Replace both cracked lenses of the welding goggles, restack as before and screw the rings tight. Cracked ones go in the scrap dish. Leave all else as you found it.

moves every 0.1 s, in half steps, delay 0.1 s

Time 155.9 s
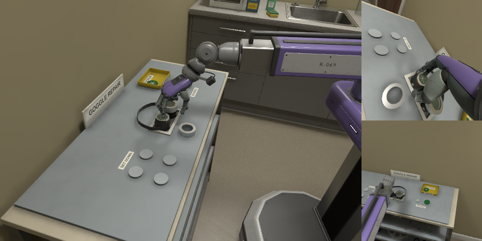C537 R502633443502600500402501479047t515518621i523583623m506579622r491531577l482532569e553581451

R461498511502568504500r500500501
R473498509502548504500
R481498508501534502500m500501500
R488500504501522502500
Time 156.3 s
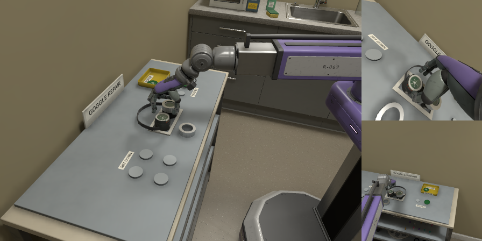C537 R495632445500600499402500520055t515512622i524583623m506582623r491531579l481532571e549581443

R493500504500514500500
hold
hold
hold
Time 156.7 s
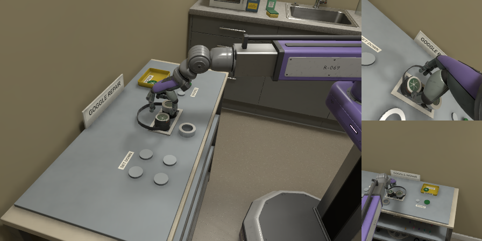C537 R494633445500600499404500529056t515512622i524583623m506583623r491531579l482532571e546581440

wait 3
R503506501501500502500
R504514500502500504500
R504526500503500505500
R504532500503500505500
R503528501
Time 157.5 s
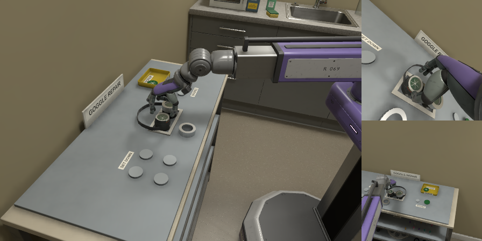C537 R494635445499600500404499528056t515512622i524583623m506583623r491531579l482532571e548583440

R503518501
hold
hold
hold
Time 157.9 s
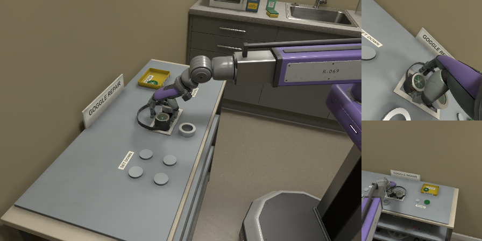C537 R494640445497600501404497528056t515512622i524583623m506583623r491531579l482532571e548587440

Rt500502500i500501500m500498500
Rt500506500i500497500m500495500
Rt500509500i500494500m500492500
Rt500509500i500491500m500495500
Rt500498500i500492500m500495500
Rt500499500i500504500m500499500r500500498l501501500
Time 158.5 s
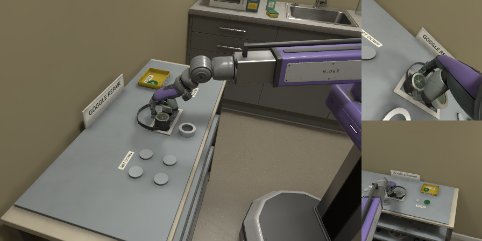C537 R494639445497600501404497528045t515518622i524578623m506578623r491531579l482532571e548587440

Rt500503499i499505500m500498500r500499496l501500497
R502500499i499504500l502499496
Rt501509498i500496499m500494499r500499496
Rr500499496l502499496
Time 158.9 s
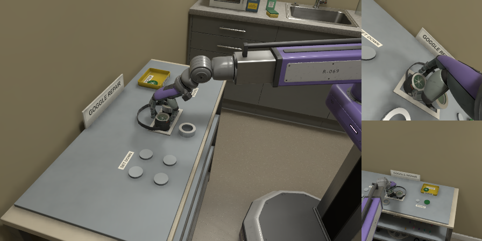C537 R494640445497600501404497528047t515517622i523581623m506577623r491531576l482532568e548587440

R501498502t500507499r500499496
Rt500506499r500499496l501500497
Rr500499496l501500498
Rr500499496
